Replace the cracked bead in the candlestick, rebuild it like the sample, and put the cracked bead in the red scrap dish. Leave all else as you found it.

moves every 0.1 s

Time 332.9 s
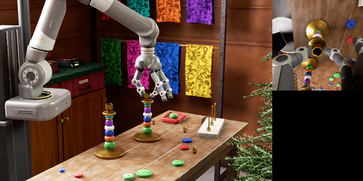C514 R513618722500600500581500442022t500475675i530595677m500521678r470597676e425505721

R500500500500551500500
R500500500500551500500
R500500499500549500500
R500500499500548500500
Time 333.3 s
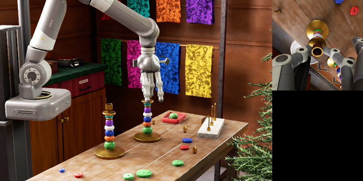C514 R513618722500600500517500402022t500475675i530595677m500521678r470597676e425505723

R500500500500548500500
R500500500500548500500
R500500500500548500500
R500500500500548500500
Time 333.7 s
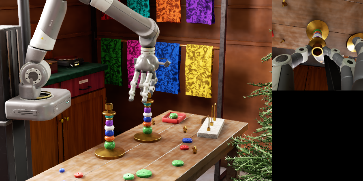C514 R513618722500600500446500416022t500475675i530595677m500521678r470597676e425505725

R500500500500546500500
R500500500500541500500
R500500500500530500500
R500500500500515500500
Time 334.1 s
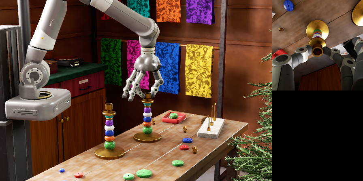C514 R513618722500600500409500458022t500475675i530595677m500521678r470597676e425505727

hold
hold
Rt500512496m500482493
Rt500505499m500492498
Rt500499500m500501500
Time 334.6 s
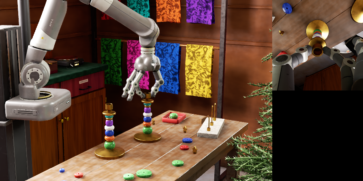C514 R513618722500600500407500464024t500475676i530595677m500522678r470597676e425505727

Rt500498500m500502500
Rt500497500m500502500
Rt500496500m500503500
Rt500495500i500512493m500505500r500512494
